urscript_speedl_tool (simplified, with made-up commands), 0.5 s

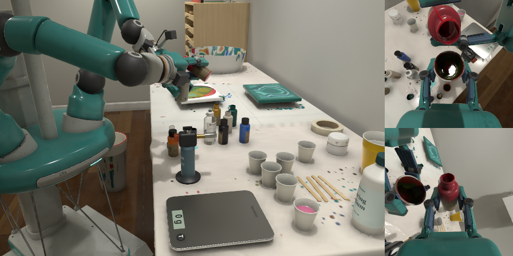R 15 183 805, 63 17 76, 47 -86 -20, 34. L -31 243 820, 63 62 -47, -60 1 -80, 47. Camera 473, 0 41 91, 100 1 0

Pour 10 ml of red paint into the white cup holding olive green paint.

right: speedl(in_tool([-0.019, 0.003, 0.011, 0.18, 0.00, 0.49]), a=5)
right: rq_move(170)
left: speedl(in_tool([0.000, 0.000, 0.000, 0.00, 0.00, 0.00]), a=5)
left: rq_move(136)
